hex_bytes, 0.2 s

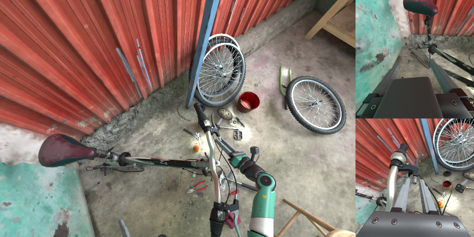R 203 692 154, -47 46 75, 82 54 19, 24. L -241 652 -203, -58 66 48, 65 0 76, 80. Base. Camera 1326, 0 93 36, 100 0 0

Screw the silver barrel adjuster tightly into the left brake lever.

8107FC7F769E7FA52AB1B800800800800800800000800800800
